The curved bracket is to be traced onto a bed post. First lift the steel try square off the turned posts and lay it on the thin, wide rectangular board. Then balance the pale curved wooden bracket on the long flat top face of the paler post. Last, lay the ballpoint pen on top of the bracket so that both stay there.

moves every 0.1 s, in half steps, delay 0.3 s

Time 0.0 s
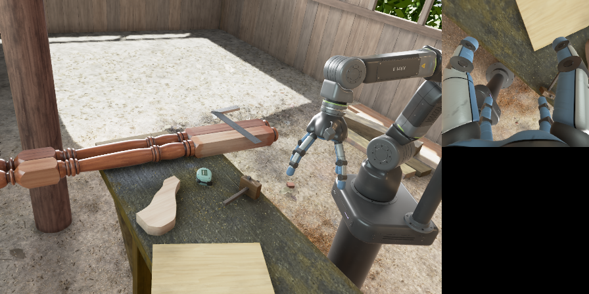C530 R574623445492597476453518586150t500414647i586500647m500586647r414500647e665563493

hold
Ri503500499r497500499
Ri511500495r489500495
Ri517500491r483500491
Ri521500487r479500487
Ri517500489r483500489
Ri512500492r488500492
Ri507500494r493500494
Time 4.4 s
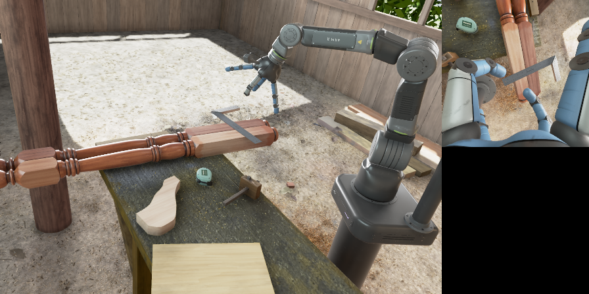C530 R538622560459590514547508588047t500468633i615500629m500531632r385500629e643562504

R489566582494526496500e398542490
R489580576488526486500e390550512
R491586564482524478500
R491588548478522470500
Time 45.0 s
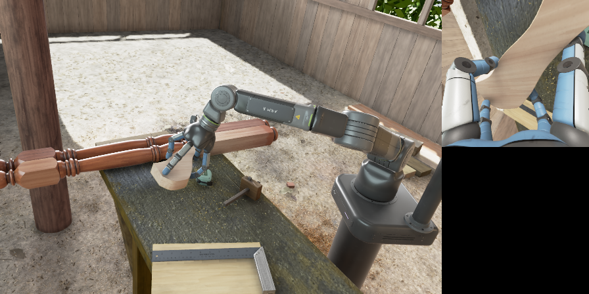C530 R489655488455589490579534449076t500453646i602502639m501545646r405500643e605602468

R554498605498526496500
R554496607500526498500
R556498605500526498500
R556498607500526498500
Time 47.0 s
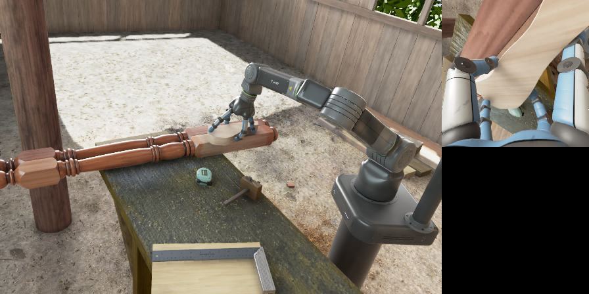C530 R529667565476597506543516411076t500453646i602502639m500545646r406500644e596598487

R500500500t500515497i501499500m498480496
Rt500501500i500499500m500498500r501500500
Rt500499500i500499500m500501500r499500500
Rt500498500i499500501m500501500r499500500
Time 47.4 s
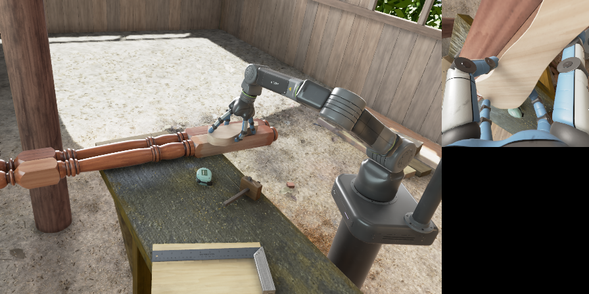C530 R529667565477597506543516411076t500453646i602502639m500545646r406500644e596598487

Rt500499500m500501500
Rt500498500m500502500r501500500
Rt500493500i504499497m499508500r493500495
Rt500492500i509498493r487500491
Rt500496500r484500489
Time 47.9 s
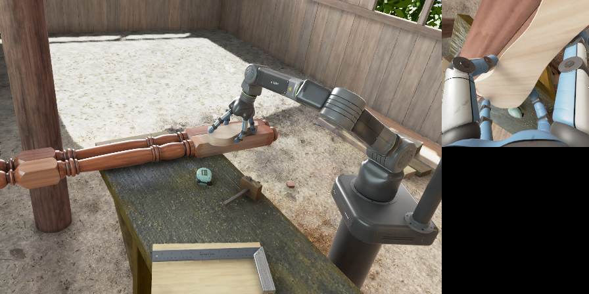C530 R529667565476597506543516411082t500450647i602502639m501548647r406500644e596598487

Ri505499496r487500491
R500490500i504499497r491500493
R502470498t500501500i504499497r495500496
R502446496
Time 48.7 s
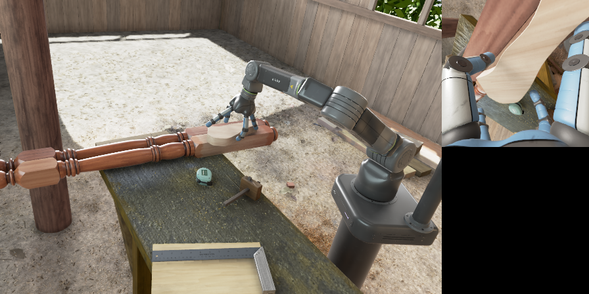C530 R530660565476597506543516411095t500444647i610500633m500555647r386500630e598595487

R500498500
hold
hold
Rt500499500m500502500r501500501
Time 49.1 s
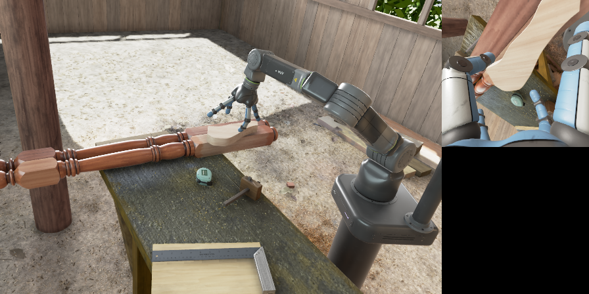C530 R530653564476597506543516411095t500444647i610500633m500555647r386500629e599594487

Rt500492502i498500502m500508502r507500506
Rt500481502i488500508m500519502r517500512
Rt500478501i481500511m500522501r524500515
Rt500480498i480500510m500523498r522500512
Rt500489498
Rt500493498r507500503
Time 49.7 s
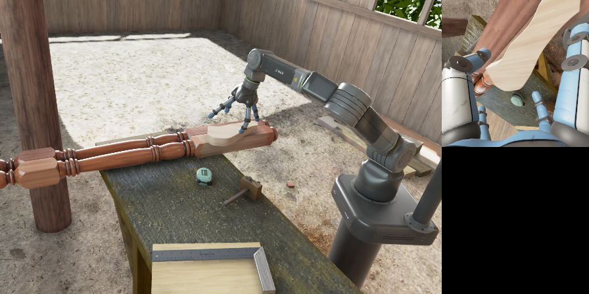C530 R530653564476597506543516411128t500427649i600500640m500571649r400500639e599594487

Rt500495499
Rt500498500
hold
R496488502502498502500t500508500i494500500m500495500r506500500
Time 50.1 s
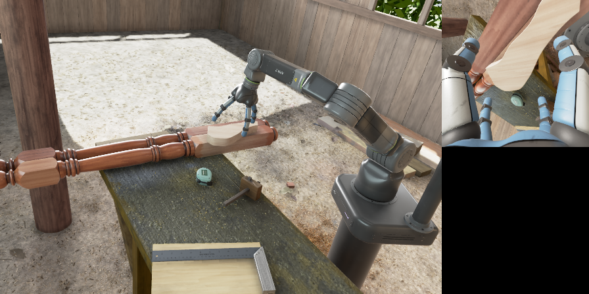C530 R530653564476597506543516411150t500414646i587500646m500586647r413500646e599594487

R490464504506494508500t500512500i488500500m500489500r512500500
R482440508512490516500t500511500i487500500m500488500r512500500
R476430510518488526500t500509500i488500500m500489500r512500500
R472432512522486530500t500506500i488500500m500489500r512500500
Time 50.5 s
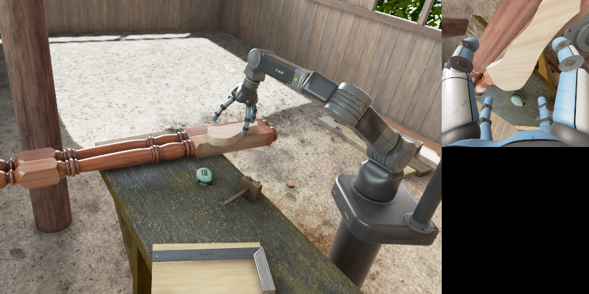C530 R529651565475597507544518412144t500421647i581500647m500581647r420500647e599594487

R466436515524484528500t500505500i487500500m500489500r512500500
R456442519522482520500t500505500i488500500m500489500r512500500
R446448523518480512500t500506500i488500500m500489500r512500500
R440460527516480504500t500507500i488500500m500489500r512500500
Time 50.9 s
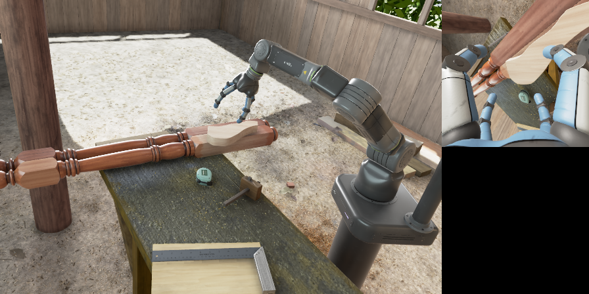C530 R524638567458589515546536419120t500431647i565500646m500567647r435500647e605589484

R434476529514478500500t500508500i488500500m500488500r512500500
R429494531512478498500t500509500i488500500m500488500r512500500
R429510531510476498500t500509500i488500500m500488500r512500500
R434524529506476500500t500509500i488500500m500488500r512500500
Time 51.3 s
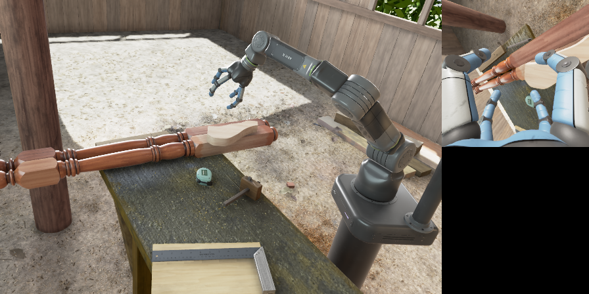C530 R513630572452586519554546430099t500439647i551500646m500554647r448500647e601589490

R440540527500474502500t500510500i488500500m500488500r512500500
R448552527494472504500t500512500i488500500m500487500r512500500
R454562523488468506500t500512500i488500500m500487500r512500500
R460568521484468506500t500513500i488500500m500487500r512500500
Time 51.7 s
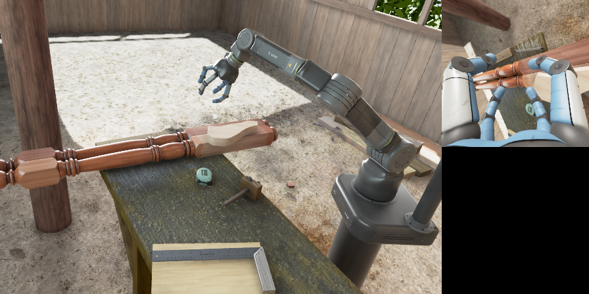C530 R500634577450585515565548441074t500450647i538500647m500540647r462500647e594594502

R466570519480468508500t500513500i488500500m500487500r512500500
R470574518476468510500t500513500i495500500m500494500r506500500
R474576516474468512500t500513500i494500500m500494500r506500500
R476578516474468512500t500506499i497500499m500496499r504500499
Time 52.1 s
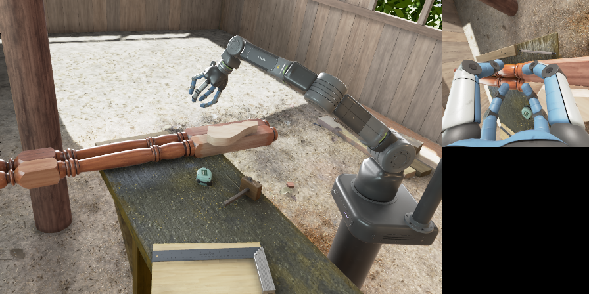C530 R492646580446584497574545451043t500466647i524500647m500525647r476500647e589599517

R478576514476472512500t500508496i485500494m500484494r515500494
R480578514478474512500t500504500i499500500m500498500r501500500
R478578512482476514500t500507498i493500497m500492496r507500497
R478578514486480512500t500498502i506500503m500506503r494500503
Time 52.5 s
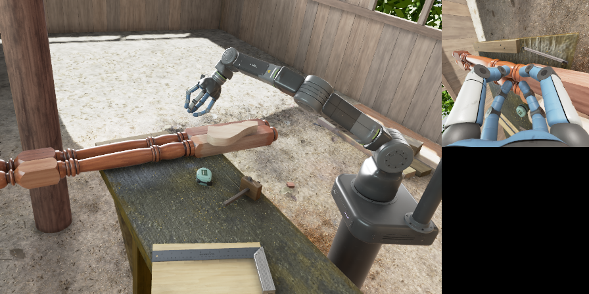C530 R488660583444578472580543459024t500477646i517500646m500517646r483500646e586609534

R478576512492484510500t500499500i502500501m500502501r498500501
R482566510496490508500t500499501i505500502m500506502r495500502
R490540506m500504501
R494518500500498502500
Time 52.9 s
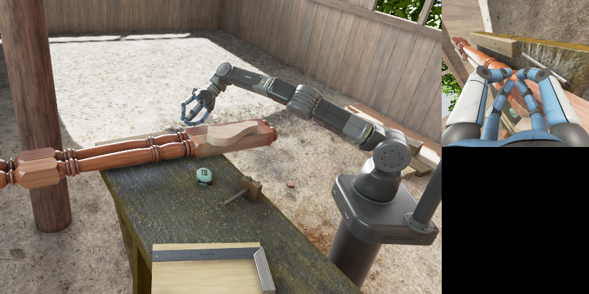C530 R483673584443571458582546466019t500480646i516500646m500515646r484500646e587625550

hold
R500500500500500500500
hold
hold
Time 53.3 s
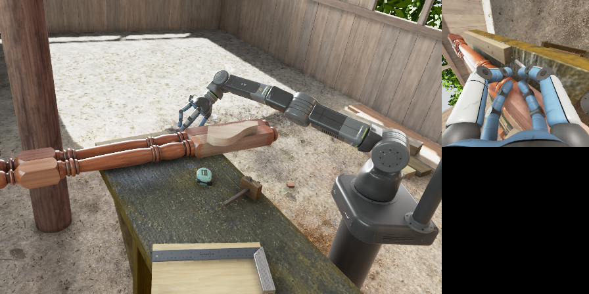C530 R482679585443570456582547468022t500481646i518500646m500518646r482500646e588631554

hold
R498512502
R498524502
R500532502
R500526500
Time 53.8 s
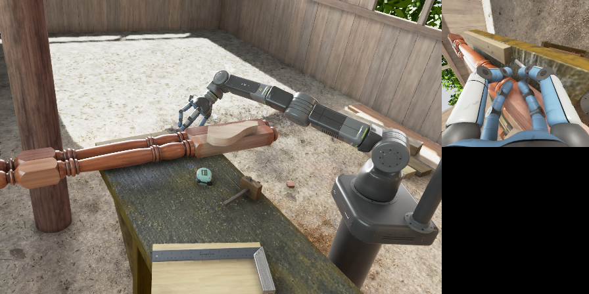C530 R482678585443569456582547468022t500481646i518500646m500519646r482500646e588631554

R500516500
hold
hold
hold
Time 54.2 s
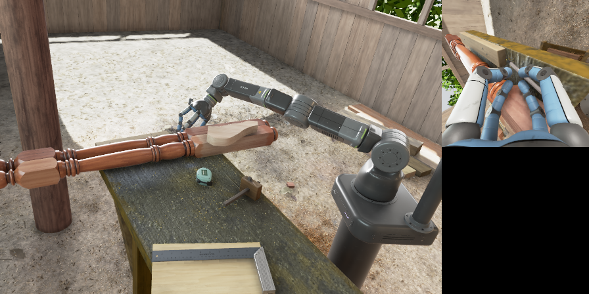C530 R482683585443569456582547468022t500481646i518500646m500519646r482500646e588634554

R502502500t500504500i496500500m500495500r505500500
R504504502
R504506502t500504500i495500500m500495500
R504506502t500504500i495500500m500495500r505500500
Rt500504500i495500500m500495500r505500500
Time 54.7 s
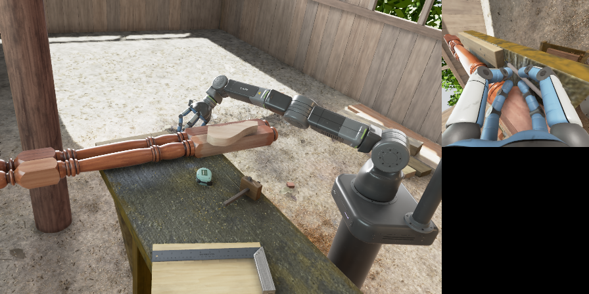C530 R482684585443569456582547468016t500484646i516500646m500516647r485500647e588633554

Rt500504500i495500500m501495500r505500500
Rt500504500i495501500m501495500r505500500
Rt500504500i499501499m501494499r506500499
Rt500505500i500501499m501493499r506500499
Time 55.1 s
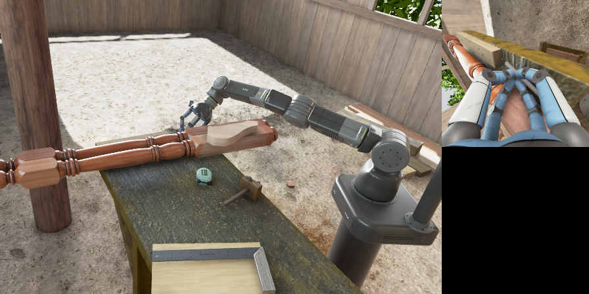C530 R483685586443569456582547468007t500488646i512499647m499511647r489500647e587633554

Rt500505500m501494499
Rt500503499i497501499m501496498r504500498
R500498500t500505497i491502497m501491495r509500495
R500484500r510500495
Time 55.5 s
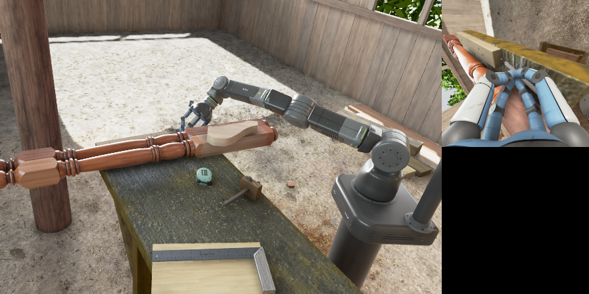C530 R483685585443569456582547468002t500491648i512498647m499509649r491500649e587633554

R500468500
R500470500
hold
R500498500m501492496r508500496
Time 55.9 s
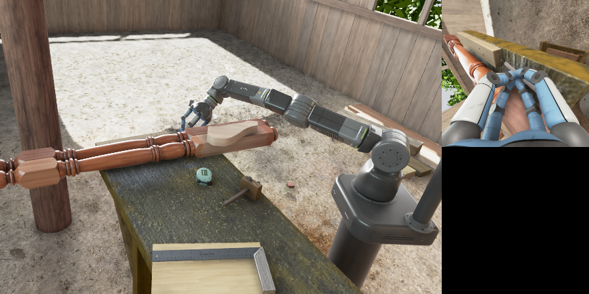C530 R483682586443569456582547468001t500491647i512499648m500509648r491500648e588632553

Rr508501496
hold
R500496500t500504498
R500470498
R504438498
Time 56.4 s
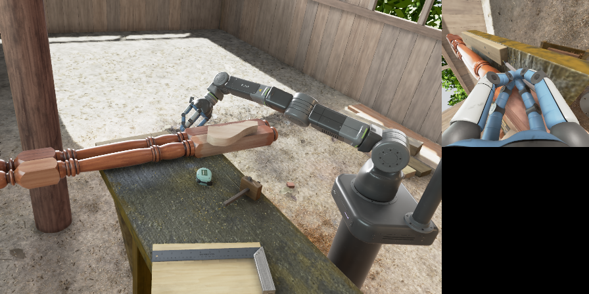C530 R483680586443569456582547468001t500491647i512499648m500509648r491500648e588631553

R514408492500498500500m501493496r507500496
R528398488500496500500t500503497m501493496
R542398479500492502500
R556408473500490502500r507501496
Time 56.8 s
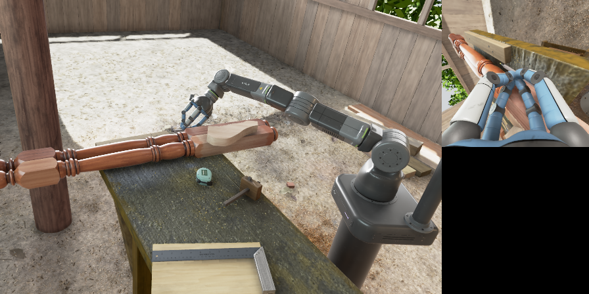C530 R483673585443569456582547468001t500491647i511499648m500509648r491500648e588626552

R575428465498488502500m502493496
R589450459498488502500e513412422
R599472454498488502500
R601488452498486502500
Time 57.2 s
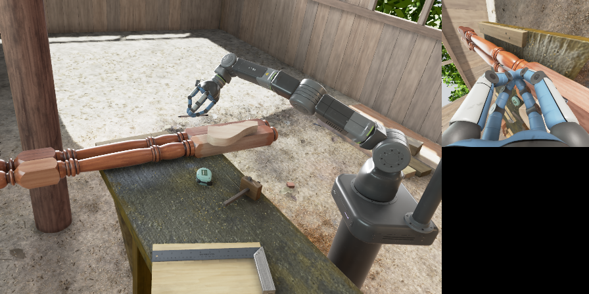C530 R492656581444569453583548472002t500491646i511498648m500509648r492500647e589609542

R601502454498488500500r506501497
R595512458500488500500t500503498
R579528463500490500500
R556542475
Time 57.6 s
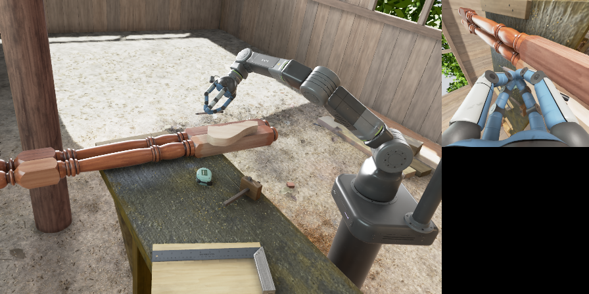C530 R509650573446567448584550477002t500491646i511498648m501509647r492500647e593595529

R532548485m502493496
R516542492500498500500
R506528498
hold
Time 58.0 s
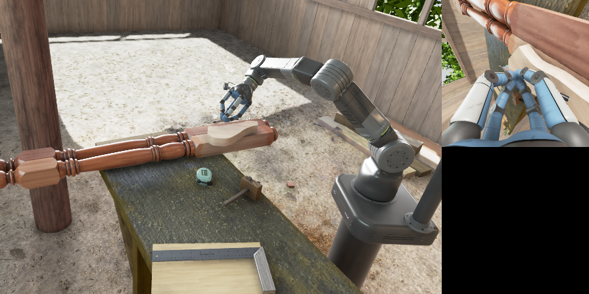C530 R523656567449566446584550481002t500491646i511498648m501509647r492500647e596590523

hold
R498500500
hold
hold
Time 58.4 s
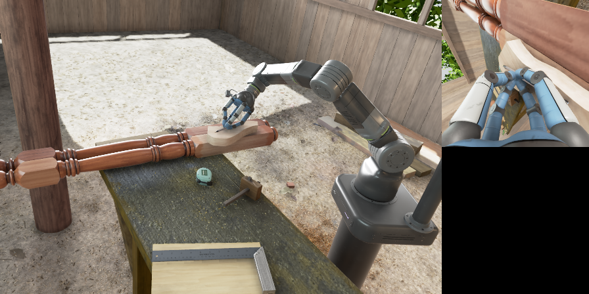C530 R524660566449566445585550482003t500491646i511498648m501509647r492500647e596591523

Rt500503498r505501497
Rt500501499i494502497m502495497r503501498
R500498500t500495500i501502498m502503499r496501499
R500496500t500488500i508502499m502511499r487501500
R500494500t500487500i510502499m502514499r485501500
R500494500i510501500m501513500r488500501
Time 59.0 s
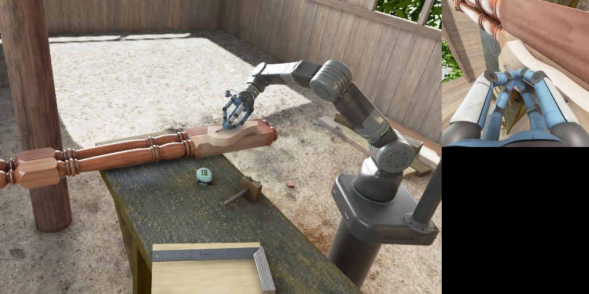C530 R524660566449566445585550482005t500489646i511498647m501510647r491500647e596591523

R500492500t500497500i505500500m499507500r494500500
R500488500m499504501r499500500
R500478500m499501501
R504466498504500498500t500501501m499499501
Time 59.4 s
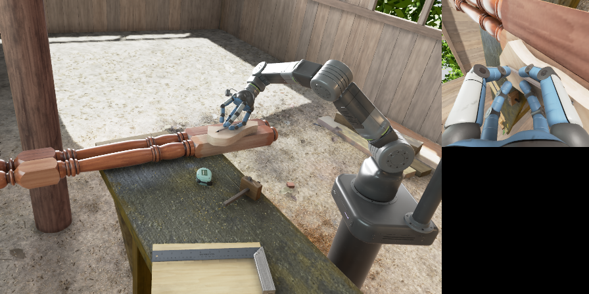C530 R524659566449566445585550481029t500477646i521500646m502522646r477501647e596590523

R508450496510502498500
R516442492520504496500m500498500r501499500e531462454
R524438488528508494500e541454435
R532442483534508495500t500501500m499499500
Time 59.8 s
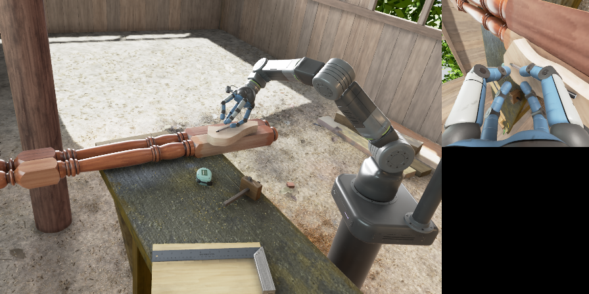C530 R525654566449568447585550483029t500478647i521500646m501523647r478501647e598587521

R538446481536510495500m499499500
R542452481534508495500
R544454479532508495500
R538464485524506494500
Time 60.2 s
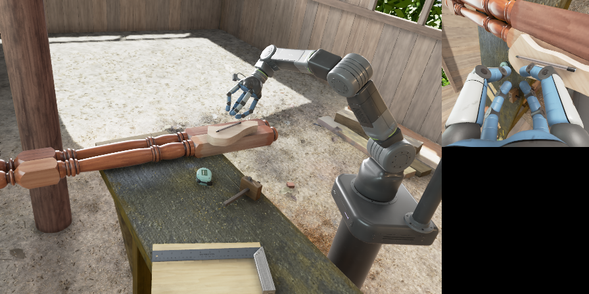C530 R530643564449578464586550488027t500479647i521500646m500522647r478500647e608579509

R522480490
R508494498
hold
hold
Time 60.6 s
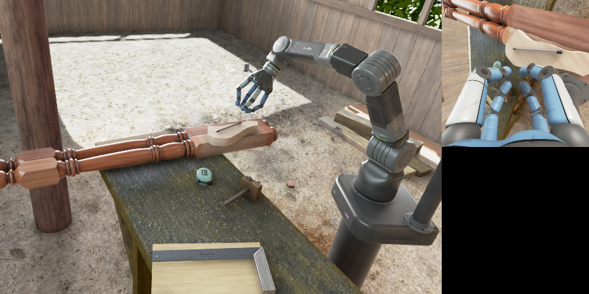C530 R537637561450584479587549492026t500479647i521500646m500521647r479500647e618573499

hold
hold
hold
hold
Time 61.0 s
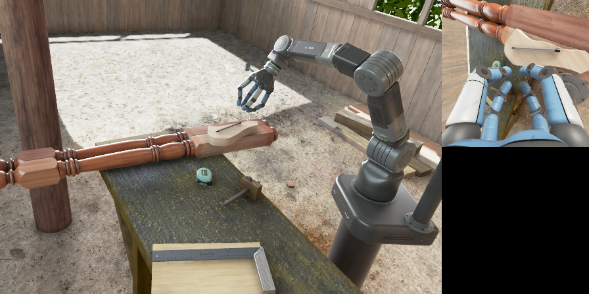C530 R537636561450584479587549492026t500479647i521500646m500521647r479500647e618573499

hold
hold
hold
hold
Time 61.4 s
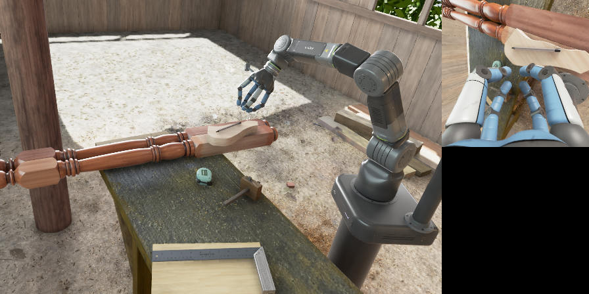C530 R537636561451584479587549492026t500479647i521500646m500521647r479500647e618573499

done
